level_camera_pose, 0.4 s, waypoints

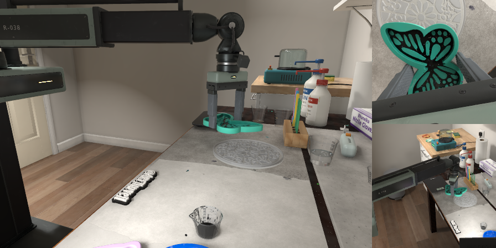R 116 188 671, 0 100 -1, -86 -1 -51, 83. Camera 258, 0 28 96, 100 0 0
R529547418500600499414499449083

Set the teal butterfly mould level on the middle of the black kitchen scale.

R530547456500600500448500414080
